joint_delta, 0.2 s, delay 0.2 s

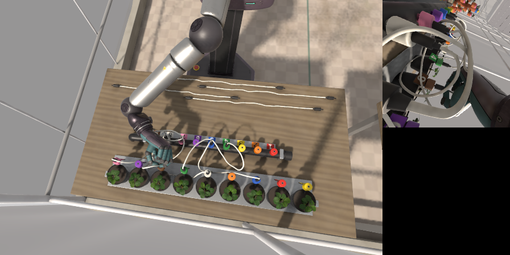R joints 7 96 -55 48 -30 -87 -15, 785 -163 142, 96 4 -29, -2 99 10, 0, tips 17 37 106, 19 53 107, 6 43 70, -10 40 62, -21 39 56. Torso joints 798. Base. Camera 865 16 909, -30 -11 -95, -15 99 -7

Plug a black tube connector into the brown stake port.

R507513504484502507495501t501510494i502489494m500500496r500500496l500500497 B500500500
